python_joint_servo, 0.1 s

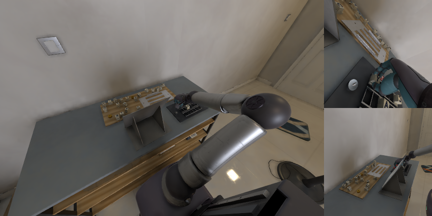R joints 94 42 62 107 -34 13 -27, 481 -322 788, 15 -19 -97, 99 4 15, 17, tips 15 30 124, 24 63 125, 6 63 125, -10 42 56, -22 41 51. Torso joints 481. Base. Head -31 44. Camera 11 110 1370, 61 -36 -70, -51 -86 0
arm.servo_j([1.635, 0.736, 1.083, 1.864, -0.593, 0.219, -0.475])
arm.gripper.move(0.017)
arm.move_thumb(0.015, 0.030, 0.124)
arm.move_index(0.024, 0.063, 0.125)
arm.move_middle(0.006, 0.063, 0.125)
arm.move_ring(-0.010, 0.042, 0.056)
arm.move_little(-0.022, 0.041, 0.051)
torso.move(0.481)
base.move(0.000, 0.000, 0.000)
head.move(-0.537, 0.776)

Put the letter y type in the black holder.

arm.servo_j([1.632, 0.735, 1.083, 1.862, -0.592, 0.221, -0.473])
arm.gripper.move(0.004)
arm.move_thumb(0.015, 0.029, 0.124)
arm.move_index(0.024, 0.062, 0.125)
arm.move_middle(0.006, 0.062, 0.125)
arm.move_little(-0.021, 0.041, 0.052)
